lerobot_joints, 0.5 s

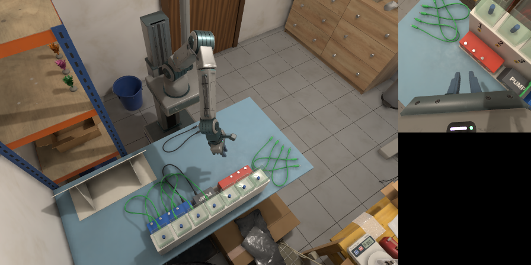R joints -13 31 -30 104 51 48 -95, 609 -25 185, 27 29 -92, 73 -68 0, 20. Torso joints 508. Base. Camera 1020 -444 1266, -45 29 -84, 52 85 2
{"j1.pos": -12.5, "j2.pos": 31.0, "j3.pos": -30.0, "j4.pos": 104.1, "j5.pos": 50.7, "j6.pos": 47.6, "j7.pos": -94.7, "grip.pos": 18, "t1.pos": 508.4, "forward.pos": 0.0, "left.pos": 0.0, "turn_left.pos": 0.0}

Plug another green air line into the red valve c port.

{"j1.pos": -22.5, "j2.pos": 30.5, "j3.pos": -24.8, "j4.pos": 103.5, "j5.pos": 48.0, "j6.pos": 47.9, "j7.pos": -97.0, "grip.pos": 18, "t1.pos": 508.7, "forward.pos": 0.1, "left.pos": 0.0, "turn_left.pos": 0.0}
